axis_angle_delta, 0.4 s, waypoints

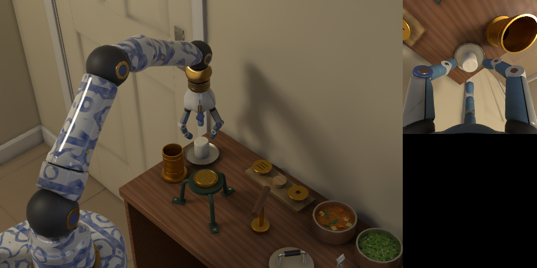R 613 63 910, -1 -1 -100, -21 98 0, 57, tips 0 -37 147, 31 18 146, -32 18 147. Base. Camera -466 -923 2117, 57 52 -64, 65 -76 -3

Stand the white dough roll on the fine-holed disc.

position: 0.9 1.0 -5.9; rotation: 0.18 -0.12 -0.98 3.3; gripper: 5.7; thumb: 0.0 0.0 0.0; index: 0.1 0.0 0.0; middle: 0.0 0.0 0.0
base: 0.0 0.0 0.0
